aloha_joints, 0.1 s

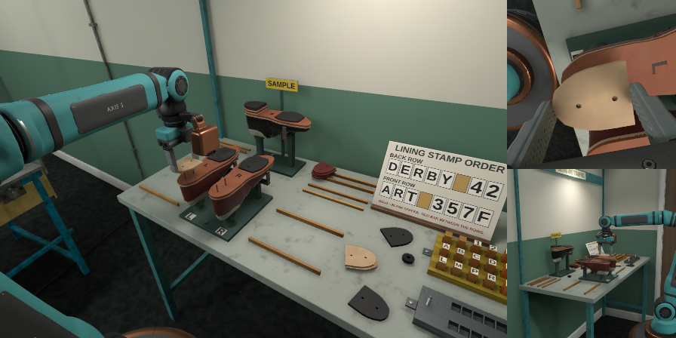R joints 3 -18 112 0 85 101, 478 -23 202, 1 0 -100, 97 -24 1, 72. Camera -123 -499 611, 78 34 -52, 36 -93 -7
[0.053, -0.306, 1.949, -0.001, 1.489, 1.763, 0.65]

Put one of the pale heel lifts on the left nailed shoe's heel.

[0.046, -0.306, 1.963, -0.002, 1.475, 1.779, 0.55]
